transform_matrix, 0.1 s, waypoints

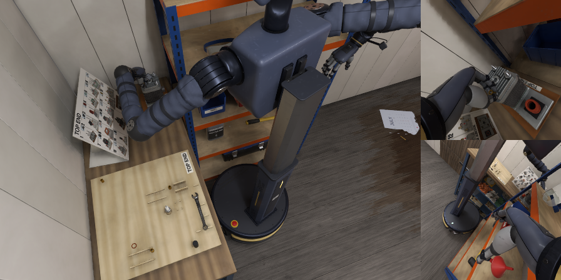R 16 -466 242, 0 0 -100, 13 99 0, 96, tips 15 -12 123, 21 106 124, 4 106 125, -13 107 122, -28 104 102. L 577 288 186, 10 -5 -99, -72 69 -11, 3, tips 17 -38 124, 24 -55 125, 6 -57 126, -10 -43 56, -22 -42 51. Base. Camera -428 561 1135, 46 -30 -83, -59 -81 -4
right matrix: -0.991 0.131 -0.001 0.016 0.131 0.991 0.004 -0.466 0.001 0.003 -1.000 0.242; gripper: 0.096; thumb: 0.015 -0.012 0.123; index: 0.021 0.106 0.124; middle: 0.004 0.106 0.125; ring: -0.013 0.107 0.122; little: -0.028 0.104 0.102
left matrix: -0.687 -0.719 0.104 0.577 -0.726 0.686 -0.051 0.288 -0.035 -0.111 -0.993 0.186; gripper: 0.003; thumb: 0.017 -0.038 0.124; index: 0.024 -0.055 0.125; middle: 0.006 -0.057 0.126; ring: -0.010 -0.043 0.056; little: -0.022 -0.042 0.051
base: 0.000 0.000 0.000

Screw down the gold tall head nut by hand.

right matrix: -0.992 0.127 -0.002 0.017 0.127 0.992 0.004 -0.466 0.002 0.004 -1.000 0.242
left matrix: -0.776 -0.620 0.115 0.580 -0.628 0.776 -0.054 0.288 -0.056 -0.114 -0.992 0.187; gripper: 0.000; thumb: 0.010 -0.053 0.118; index: 0.022 -0.050 0.123; middle: 0.006 -0.049 0.121; ring: -0.010 -0.044 0.055; little: -0.021 -0.041 0.051
